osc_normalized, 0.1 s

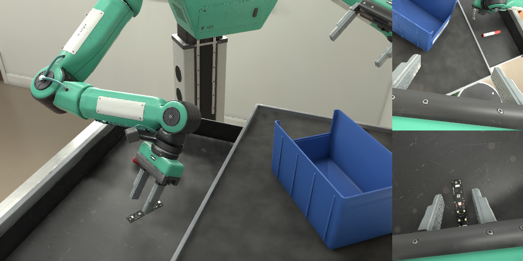R 541 -430 37, 14 -53 -84, -97 -24 -1, 44. L 572 73 327, 6 -75 -66, -95 -25 19, 110. Camera 1185 -567 657, -77 32 -56, 39 92 -1

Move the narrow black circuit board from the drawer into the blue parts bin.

[0.001, -0.001, -0.004, 0.000, 0.000, 0.000, 0.20, 0.000, 0.000, 0.000, 0.000, 0.000, 0.000, -1.00]
